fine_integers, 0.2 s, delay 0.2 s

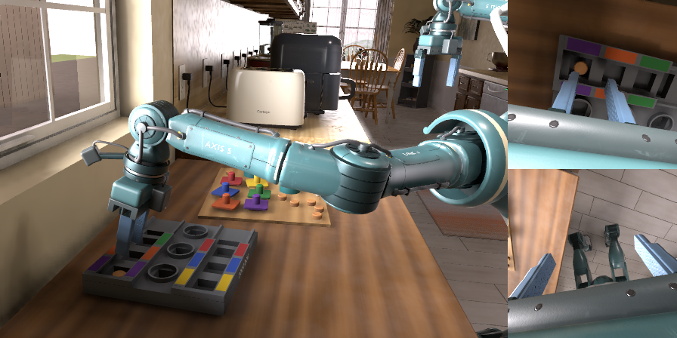R 414 -47 298, 0 0 -100, 0 -100 0, 110. L 159 811 74, 14 20 -97, 82 -58 0, 37. Base. Camera -530 900 416, 87 -39 -30, -39 -92 4
41376,-4717,29820,31414,4,-6,11000,15874,81132,7408,-26727,-13874,-3277,3681,0,0,0

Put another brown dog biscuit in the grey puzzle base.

41370,-4721,29824,31418,4,-3,11000,19960,72541,8688,-26860,-13940,-3036,3681,0,2,-3
